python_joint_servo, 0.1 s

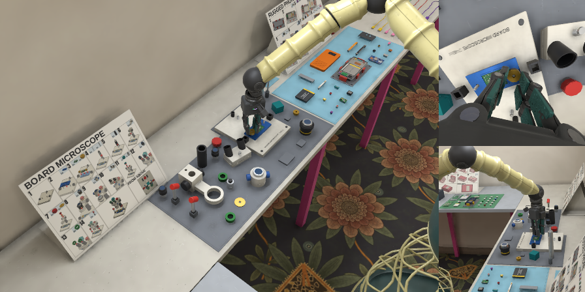R joints 124 41 27 93 -61 -53 -86, 787 -392 55, 0 0 -100, 91 42 0, 23. Torso joints 579. Camera 677 794 1204, 13 -67 -73, -98 -20 0
arm.servo_j([2.156, 0.719, 0.475, 1.627, -1.072, -0.928, -1.505])
arm.gripper.move(0.023)
torso.move(0.579)

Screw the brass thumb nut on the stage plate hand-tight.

arm.servo_j([2.178, 0.693, 0.426, 1.631, -1.026, -0.903, -1.268])
arm.gripper.move(0.014)
